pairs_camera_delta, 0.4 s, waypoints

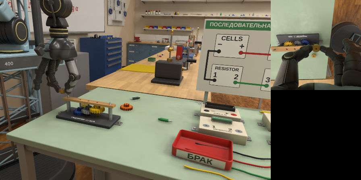R -263 -11 730, -4 96 29, -91 -15 38, 22, tips 0 -23 176, 30 95 176, 0 22 178, -30 96 176. Camera 1148, 3 -96 -29

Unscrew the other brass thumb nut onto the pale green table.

position x=-36 y=+46 z=-40 rotation rx=-0.7 ry=+23.7 rz=+7.2 grip=-14 thumb thumb_x=+0 thumb_y=+9 thumb_z=-3 index index_x=+0 index_y=+0 index_z=+0 middle middle_x=+0 middle_y=-16 middle_z=-5 ring ring_x=+0 ring_y=+0 ring_z=+0
